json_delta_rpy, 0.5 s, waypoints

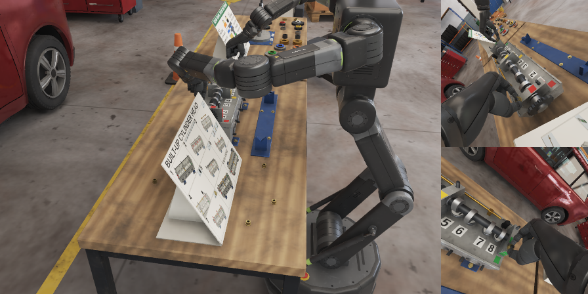R 451 -297 187, 0 0 -100, 100 0 0, 2, tips 15 34 124, 16 57 125, 6 45 63, -10 43 56, -22 42 51. L 517 92 186, 1 0 -100, 15 99 0, 2, tips 16 -35 124, 16 -58 125, 7 -45 63, -10 -42 56, -22 -42 51. Base. Camera 200 1379 860, 16 -82 -55, -98 -18 -1

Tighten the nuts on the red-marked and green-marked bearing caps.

{"right": {"position": {"x": 0.0, "y": 0.0, "z": 2.0}, "rotation": {"roll": 0.1, "pitch": 0.0, "yaw": 11.1}, "grip": 0.08, "thumb": {"thumb_x": 0.5, "thumb_y": -4.9, "thumb_z": 0.2}, "index": {"index_x": 0.0, "index_y": 5.3, "index_z": 0.2}, "middle": {"middle_x": -0.1, "middle_y": -1.3, "middle_z": 0.8}, "ring": {"ring_x": -0.1, "ring_y": -0.4, "ring_z": 1.0}, "little": {"little_x": 0.4, "little_y": 0.0, "little_z": -0.1}}, "left": {"position": {"x": -1.6, "y": -2.3, "z": 2.0}, "rotation": {"roll": -0.2, "pitch": 0.2, "yaw": 13.1}, "grip": 0.08, "thumb": {"thumb_x": 0.1, "thumb_y": 4.8, "thumb_z": -0.5}, "index": {"index_x": -0.5, "index_y": -4.4, "index_z": 0.0}, "middle": {"middle_x": 0.0, "middle_y": 0.0, "middle_z": -0.1}, "ring": {"ring_x": -0.1, "ring_y": -0.2, "ring_z": -0.1}, "little": {"little_x": 0.5, "little_y": 0.4, "little_z": 0.2}}, "base": {"forward": -0.2, "left": 0.1, "turn_left": 0.0}}
